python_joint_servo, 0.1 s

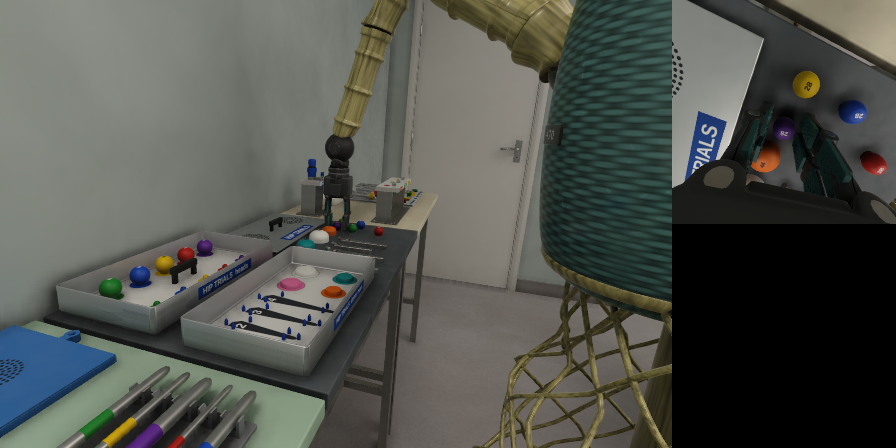R joints 131 29 -16 109 -19 -17 78, 600 -529 22, 0 1 -100, -100 3 0, 37. Torso joints 705. Base. Camera 403 613 320, 17 -95 -25, -98 -18 4
arm.servo_j([2.288, 0.499, -0.272, 1.909, -0.336, -0.302, 1.368])
arm.gripper.move(0.037)
torso.move(0.705)
base.move(0.000, 0.000, 0.000)

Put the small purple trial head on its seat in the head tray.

arm.servo_j([2.287, 0.501, -0.272, 1.907, -0.337, -0.303, 1.368])
arm.gripper.move(0.023)
